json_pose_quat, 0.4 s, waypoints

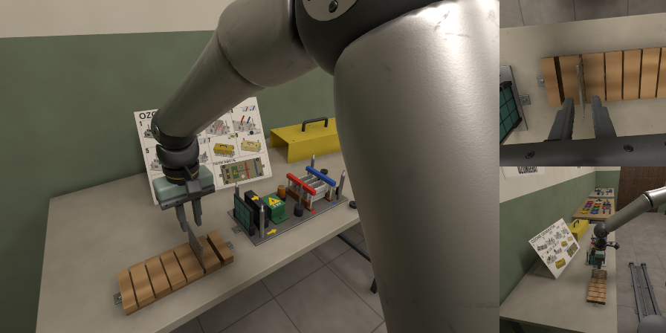R 560 15 127, 0 0 -100, 0 100 0, 21. Base. Camera 135 119 511, 74 -45 -51, -53 -85 -1
{"arm": {"position": [0.560, 0.015, 0.127], "rotation": [0.001, 0.002, -1.000, -0.002], "gripper": 0.021}, "base": [0.000, 0.000, 0.000]}

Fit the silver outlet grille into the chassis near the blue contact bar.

{"arm": {"position": [0.560, 0.015, 0.077]}}
